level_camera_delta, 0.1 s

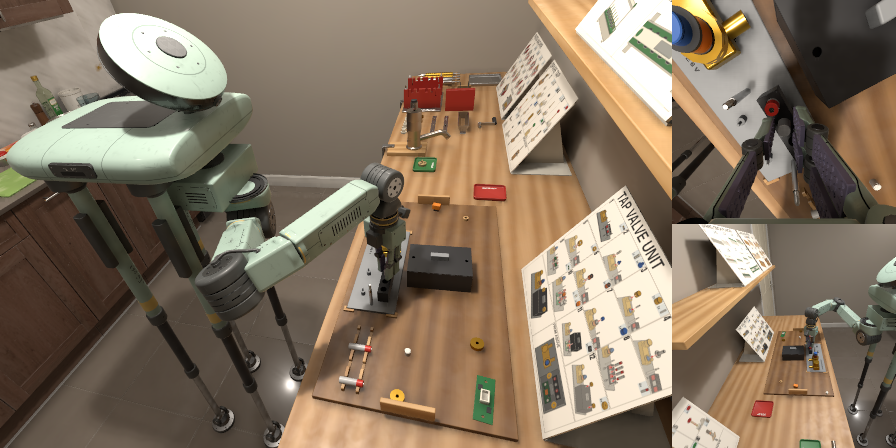R 46 653 669, 0 100 0, 71 0 -71, 20. Base. Camera 727, -7 60 80, 99 12 0

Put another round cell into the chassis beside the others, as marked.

R498473496499501500500 B500500500
